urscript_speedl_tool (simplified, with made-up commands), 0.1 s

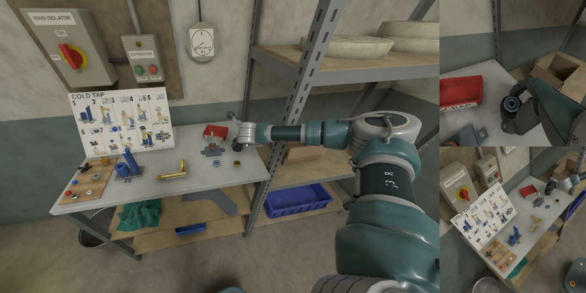R 93 475 567, -36 87 35, 71 1 71, 62, tips 14 7 124, 24 83 125, 6 85 125, -10 42 59, -22 40 53. Camera 524, 0 67 74, 100 0 0

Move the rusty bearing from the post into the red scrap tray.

speedl(in_tool([0.116, -0.049, -0.140, 0.13, -0.16, -0.27]), a=5)
rq_move(101)
set_thumb([0.000, 0.000, 0.000])
set_index([0.000, 0.000, 0.000])
set_middle([0.000, 0.000, 0.000])
set_ring([0.000, 0.007, 0.013])
set_little([0.000, 0.000, 0.000])
